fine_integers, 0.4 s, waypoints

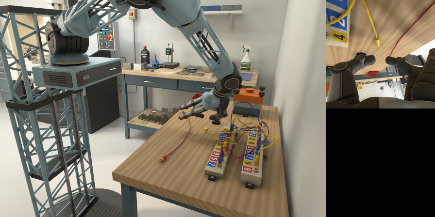R 623 215 946, -32 44 -84, -92 -35 17, 25, tips 0 -25 158, 30 125 157, 0 23 160, -30 122 159. Base. Camera 752 -766 1350, -31 88 -35, 94 33 0
62282,21532,94604,-23138,16779,8026,2465,0,-2527,15790,3034,12454,15696,0,2268,16001,-3035,12206,15937,0,0,0

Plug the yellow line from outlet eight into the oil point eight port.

62485,21213,88499,-23721,16226,7923,2445,0,-2536,15786,3034,12519,15715,0,2289,16011,-3034,12557,15590,-1,0,-4
